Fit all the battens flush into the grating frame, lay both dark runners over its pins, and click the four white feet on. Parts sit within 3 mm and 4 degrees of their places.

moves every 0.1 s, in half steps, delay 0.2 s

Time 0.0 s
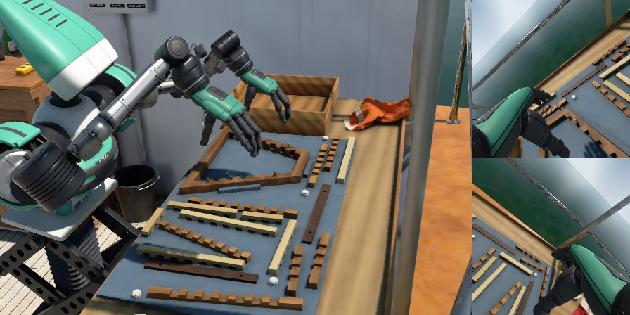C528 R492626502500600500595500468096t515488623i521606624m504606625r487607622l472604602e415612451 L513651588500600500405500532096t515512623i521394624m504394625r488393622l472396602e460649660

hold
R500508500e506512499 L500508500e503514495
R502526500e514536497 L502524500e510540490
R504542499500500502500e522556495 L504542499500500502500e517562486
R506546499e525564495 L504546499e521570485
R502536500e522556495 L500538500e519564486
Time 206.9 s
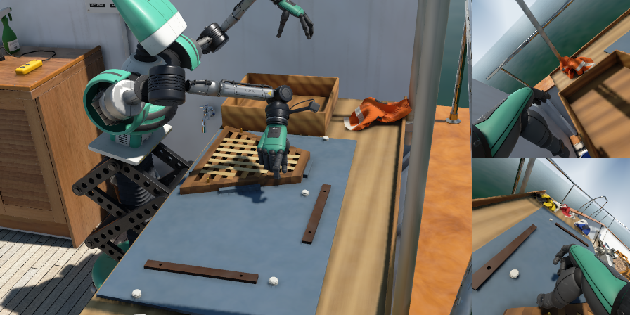C528 R521687566505599487472489405040t515505624i516576608m506543574r490540566l479539560e446618568 L549642752500600501405500532096t515512623i521394624m504394625r488393622l472396602e472651788

R441504412504498501500t501509489e424530438
R440504410504498501500t499500501i500497499e423536445
R442504410t500509499i501489496m500500498r500500498l500501498e425536455
R442504410503498504500t501504498i499500500m500501500r500500499l500500499e426544460
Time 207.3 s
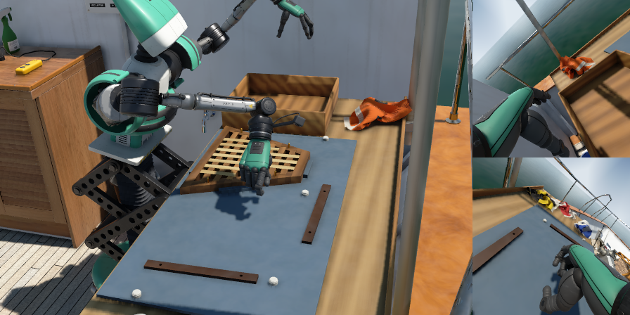C528 R508688546504600491473492404025t516518607i517572608m506543574r490540566l479539560e429624555 L550642752500600501405500532096t515512623i521394624m504394625r488393622l472396602e472651788

R442504410505498503500t500499497i499503501e426544467
R440504410t500499499m500500501r500500501l500500501e431544474
R440504410502500502500t500501500e435540481
R440506410504498501500e442532488
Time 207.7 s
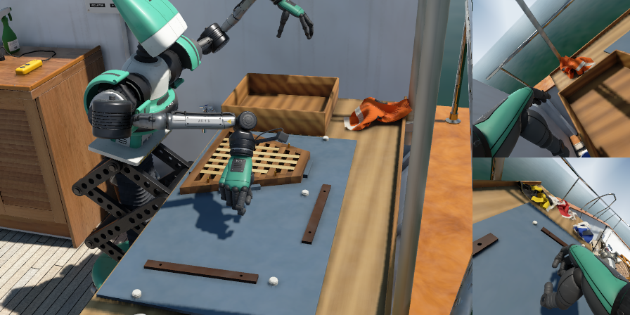C528 R495689527502600494474495404022t516520607i517570607m506544574r490540565l478539559e413633548 L550642752500600501405500532096t515512623i521394624m504394625r488393622l472396602e472651788

R442504410504498501500e445534489
R443502412502498502500
R441506412502500502500
R446510419502500502500
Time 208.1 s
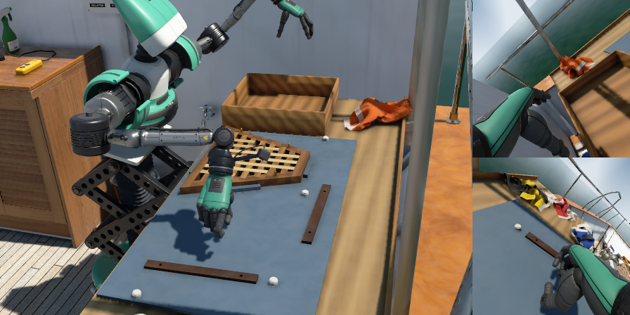C528 R483689507501600498475498403020t517522607i517571607m506543574r490540566l478539560e402640546 L550642752500600501405500532096t515512623i521394624m504394625r488393622l472396602e472651788

R453520430502500502500
R470528455
R486536481500500500500
R497526496
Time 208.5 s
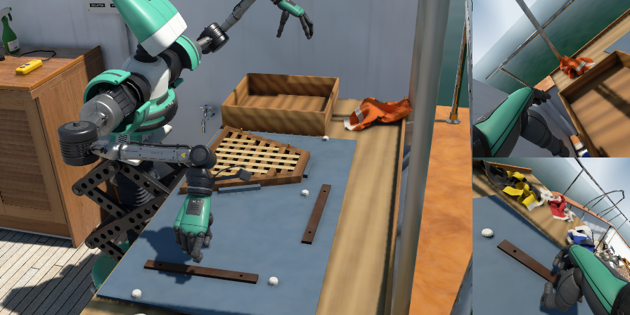C528 R472693491500600500476500403020t517522607i517571607m506543574r490540566l478539560e397644545 L549642752500600501405500532096t515512623i521394624m504394625r488393622l472396602e472651788

hold
hold
hold
hold
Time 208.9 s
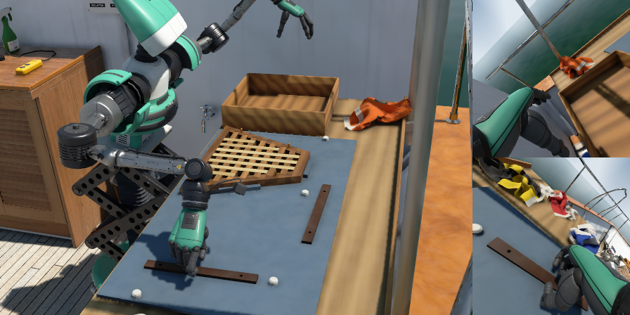C528 R471697489500600500476500403020t517522607i517571607m506543574r490540566l478539560e396645545 L550642752500600501405500532096t515512623i521394624m504394625r488393622l472396602e472651788

R500508502
R500516502
R498520500
R498516500
R500514500
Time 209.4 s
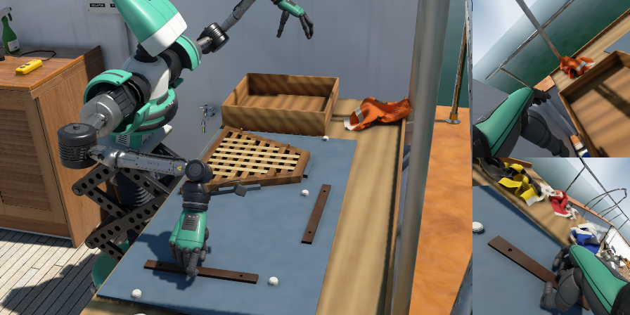C528 R471699490500600500476500403020t517522607i517571607m506543574r490540566l478539560e396645545 L550642752500600501405500532096t515512623i521394624m504394625r488393622l472396602e472651788

R500514500
hold
hold
hold
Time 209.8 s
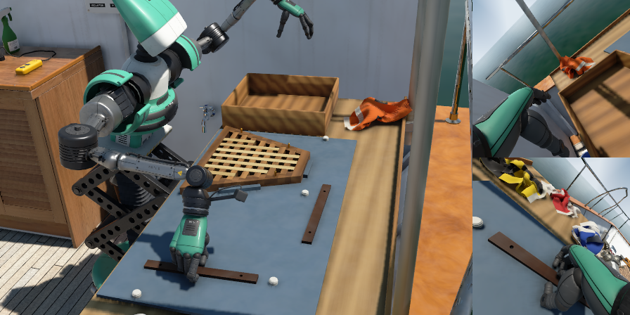C528 R471703490500600500476500403020t517522607i517571607m506543574r490540566l478539560e397645545 L549642752500600501405500532096t515512623i521394624m504394625r488393622l472396602e472651788

Rt501505500i501496501
hold
Ri501495501
Rt500502500i500495500
Ri500495500
